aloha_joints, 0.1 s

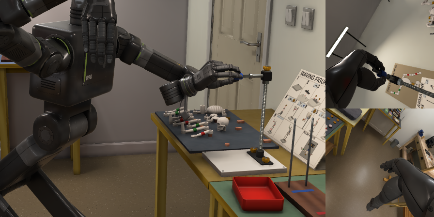R joints 157 67 -114 101 -102 115 -102, 407 -458 428, 0 0 -100, 50 -86 0, 96, tips 15 -12 123, 21 106 124, 4 106 125, -13 107 122, -28 104 102. L joints 64 32 -81 118 -55 -89 34, 546 126 293, 81 58 3, -39 58 -72, 13, tips 15 -34 124, 24 -61 125, 7 -61 125, -10 -43 56, -22 -42 51. Torso joints 229. Base. Camera 1025 -1501 617, -40 88 -25, 91 42 3
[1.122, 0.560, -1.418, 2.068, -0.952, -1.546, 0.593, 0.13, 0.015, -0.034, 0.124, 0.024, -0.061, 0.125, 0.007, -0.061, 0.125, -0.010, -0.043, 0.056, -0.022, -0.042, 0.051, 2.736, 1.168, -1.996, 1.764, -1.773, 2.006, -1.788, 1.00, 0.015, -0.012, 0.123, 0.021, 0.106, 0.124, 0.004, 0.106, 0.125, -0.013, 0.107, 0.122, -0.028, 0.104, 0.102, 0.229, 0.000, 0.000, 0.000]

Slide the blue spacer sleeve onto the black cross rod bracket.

[1.124, 0.571, -1.413, 2.058, -0.946, -1.530, 0.607, 0.00, 0.017, -0.048, 0.119, 0.022, -0.052, 0.122, 0.006, -0.054, 0.122, -0.011, -0.042, 0.056, -0.022, -0.042, 0.051, 2.735, 1.167, -1.996, 1.764, -1.773, 2.005, -1.788, 1.00, 0.015, -0.012, 0.123, 0.021, 0.106, 0.124, 0.004, 0.106, 0.125, -0.013, 0.107, 0.122, -0.028, 0.104, 0.102, 0.229, 0.000, 0.000, 0.000]
